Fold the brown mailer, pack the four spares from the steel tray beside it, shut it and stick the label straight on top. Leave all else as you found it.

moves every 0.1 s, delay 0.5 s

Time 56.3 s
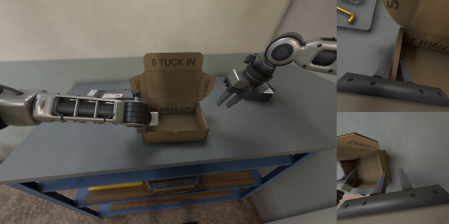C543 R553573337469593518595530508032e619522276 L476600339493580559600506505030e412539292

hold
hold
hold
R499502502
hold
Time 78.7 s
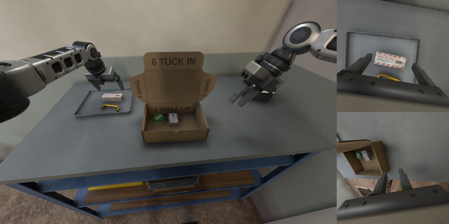C543 R560569335458591498591542505032e620523274 L426587386500593536600500499110e418534294

hold
L500506500
L500512500
L500515500
L500513501500500500497e504503500
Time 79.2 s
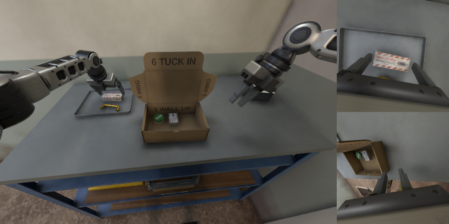C543 R560569335458591498591542505032e620522274 L426594385500593536600500499110e418538294

L499509500
L500502500501500500497
L500500500500500500500
L500500500500500500497
hold
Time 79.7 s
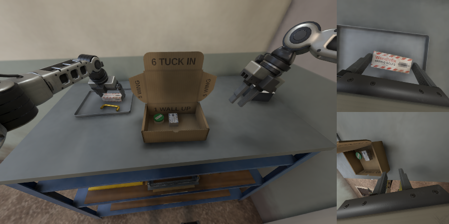C543 R560569335458591498591542505032e620522274 L426598385500593536600500499110e419540294

L500500500500500500497
hold
L500497500
L500479499
L501460498
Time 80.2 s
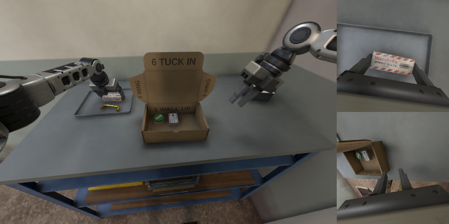C543 R560570335458591498591542505032e620523274 L426601386500593536600500499102e419540294

L505458487
L510469475
L512480465500499500500
L516488457e465487478
L518493450e467488476
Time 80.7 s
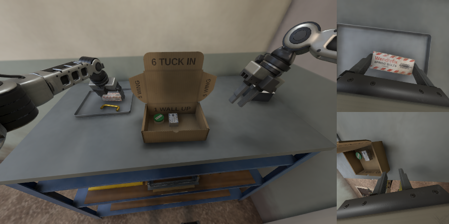C543 R560570335458591498591542505032e620522274 L426597385500593536600500499102e419539294

L520494446499499500500e472491477
L521495443e475494477
L522494442499499499500e479493478
L524494443
L529494447499499500500
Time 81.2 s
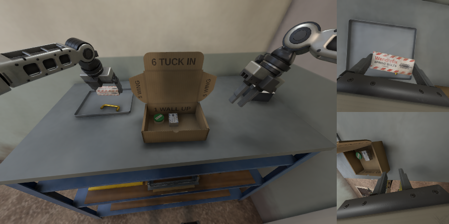C543 R560570335458591498591542505032e620523274 L431582371499593537600501500102e402530285

L537495455500499500500
L548498470
L557500485499499500500e533494532
L561501495e544494537
L562501499499499500500e550494535
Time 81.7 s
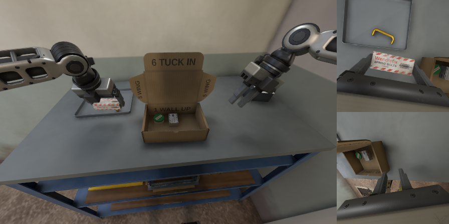C543 R560570335458591498591542505032e620523274 L443579342499593536600500502102e390526273

L562502500e554497531
L559505500500499499500e553500525
L552514500e548506519
L540519500
L522513500
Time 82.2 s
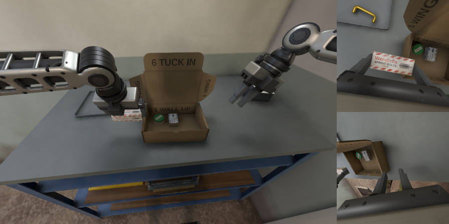C543 R560570335458591498591542505032e620523274 L468578328498593536600501504102e402523284

hold
hold
hold
hold
L500521502
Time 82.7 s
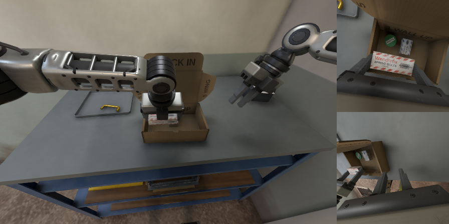C543 R560570335458591498591542505032e620523274 L497583328498593536600501505102e428525297

L500541502
L500542501
L500528500500500500509
L500514500
hold
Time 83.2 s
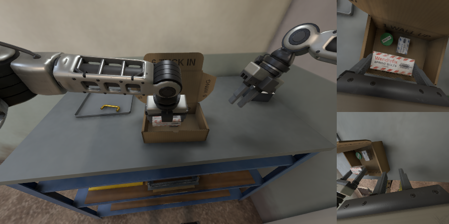C543 R560570335458591498591542505032e620523274 L499584328498593536600500505102e429525297

hold
hold
hold
Re500501500 L500477500e499484500
L500454500e498473499
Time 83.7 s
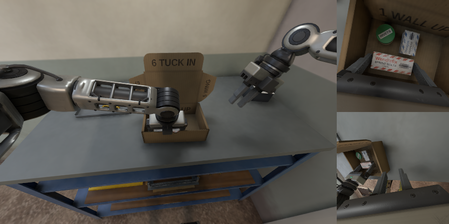C543 R560570335458591498591542505032e620523274 L499601329498593536600500505110e430535298

L497444500500499500500e496470497
L489451500499496499497e491475495
L467471502498489498500e472485490
L445490504496481497497
L434500504495478496500
L433501504495478496497
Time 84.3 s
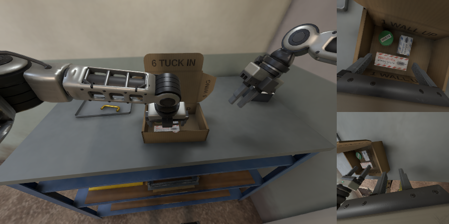C543 R560571335458591498591542505032e620523274 L499589329498593536600500505110e430530298

L433501503495477496500
L433501503495477497497e460502472
L434502506495477497500e464501471
L437502511496476496497
L444506523495474496500
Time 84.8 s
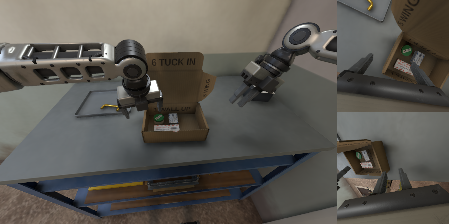C543 R560570335458591498591542505032e620523274 L475577330494595529594496533101e413523291

L455510537494472495497
L473513545494474496500
L487513547496477497497
L495511543497481497500
L498509534498486498497
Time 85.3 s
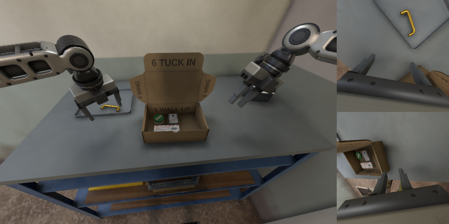C543 R560570335458591498591542505032e620523274 L440578334491598518571494570095e393526276

L500507527498490499500
L500506524499491499497
L500506524499491499500
L500506523499492499497
L501504514500495499500
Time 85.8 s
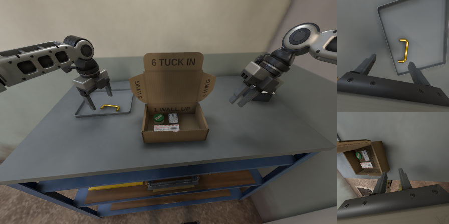C543 R560570335458591498591542505032e620523274 L428585356495600505534498594086e402530285

L502501505500498500497
hold
L501500501501501500497
hold
L500500500500500500497
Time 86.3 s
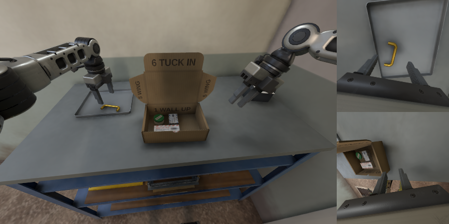C543 R560570335458591498591542505032e620523274 L427588368497600500518500598080e422533295

L501500500
L501500500500500500497
hold
L500500500500500500497
hold
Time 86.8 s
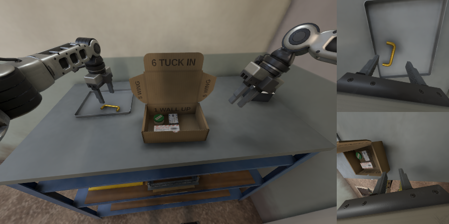C543 R560570335458591498591542505032e620523274 L427588369497600501518499598071e424533296

L500500500500500500497
hold
L500500500500500500497
hold
L500500500500500500497
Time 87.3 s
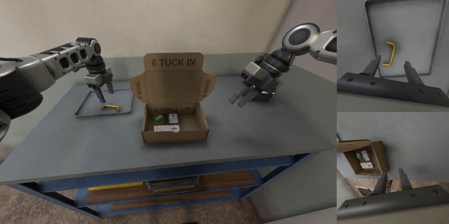C543 R560570335458591498591542505032e620523274 L428588369497600501518500598065e424533296

hold
L500500500500500500497
hold
L500500500500500500497
hold
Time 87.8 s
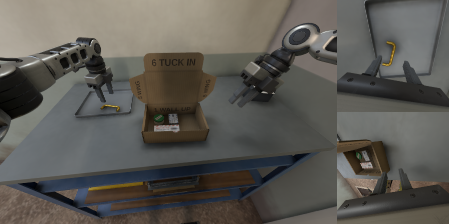C543 R560570335458591498591542505032e620523274 L428588369497600501518500598056e424533296

L500500500500500500497
hold
L500500500500500500497
hold
L500500500500500500497
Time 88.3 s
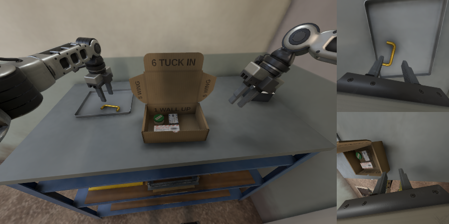C543 R560570335458591498591542505032e620523274 L428588369497600501518500598050e424533296

hold
L500500500500500500497
hold
L500500500500500500494
L502513500
